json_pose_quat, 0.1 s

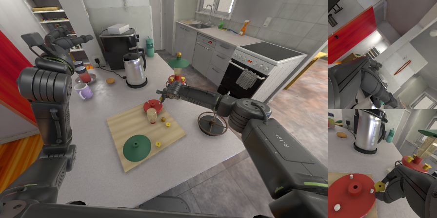R 662 43 1002, 2 35 -94, 100 5 4, 7, tips 13 24 105, 13 50 105, 6 37 55, -8 35 49, -18 34 44. L 518 286 1395, 91 -37 17, -36 -93 -12, 81, tips 13 10 103, 18 -89 104, 3 -89 105, -11 -90 102, -24 -88 86. Base. Camera 141 -1 1485, 67 4 -74, 6 -100 0
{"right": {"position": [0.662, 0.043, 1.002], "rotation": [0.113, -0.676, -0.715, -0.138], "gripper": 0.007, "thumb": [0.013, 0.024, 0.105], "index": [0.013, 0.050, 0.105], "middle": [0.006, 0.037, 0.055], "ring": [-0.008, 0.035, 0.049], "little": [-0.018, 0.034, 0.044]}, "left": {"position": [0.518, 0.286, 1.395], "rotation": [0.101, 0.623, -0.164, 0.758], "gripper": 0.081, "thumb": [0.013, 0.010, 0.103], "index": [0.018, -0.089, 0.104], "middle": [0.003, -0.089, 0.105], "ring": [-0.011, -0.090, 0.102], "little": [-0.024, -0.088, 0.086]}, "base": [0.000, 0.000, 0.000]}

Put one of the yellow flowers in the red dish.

{"right": {"position": [0.663, 0.049, 0.998], "rotation": [0.129, -0.674, -0.711, -0.152], "gripper": 0.000, "thumb": [0.014, 0.030, 0.103], "index": [0.014, 0.045, 0.103], "little": [-0.018, 0.034, 0.045]}}
